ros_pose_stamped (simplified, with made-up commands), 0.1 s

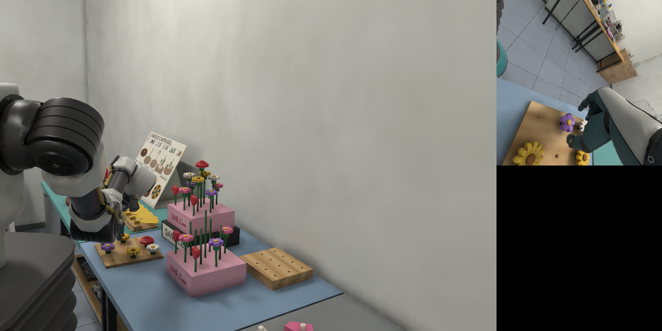R 585 -63 64, 25 5 -97, -20 98 0, 33, tips 15 14 124, 15 80 126, 6 44 75, -10 41 66, -21 39 60. Base. Camera -632 -452 587, 98 -3 -22, -2 -100 5
pose: {position: {x: 0.5852, y: -0.0631, z: 0.0645}, orientation: {x: -0.098, y: 0.987, z: 0.013, w: 0.129}}
gripper: {position: 0.0332}
thumb: {thumb_x: 0.0149, thumb_y: 0.0137, thumb_z: 0.1245}
index: {index_x: 0.0151, index_y: 0.0799, index_z: 0.1255}
middle: {middle_x: 0.0064, middle_y: 0.0437, middle_z: 0.0745}
ring: {ring_x: -0.0102, ring_y: 0.0405, ring_z: 0.0662}
little: {little_x: -0.0211, little_y: 0.0393, little_z: 0.0595}
base: {forward: 0.0000, left: 0.0000, turn_left: 0.000}

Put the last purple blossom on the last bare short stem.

pose: {position: {x: 0.5855, y: -0.0629, z: 0.0621}, orientation: {x: -0.098, y: 0.987, z: 0.013, w: 0.129}}
gripper: {position: 0.0334}
thumb: {thumb_x: 0.0150, thumb_y: 0.0137, thumb_z: 0.1245}
index: {index_x: 0.0151, index_y: 0.0808, index_z: 0.1255}
middle: {middle_x: 0.0057, middle_y: 0.0437, middle_z: 0.0743}
ring: {ring_x: -0.0103, ring_y: 0.0402, ring_z: 0.0654}
little: {little_x: -0.0208, little_y: 0.0395, little_z: 0.0595}
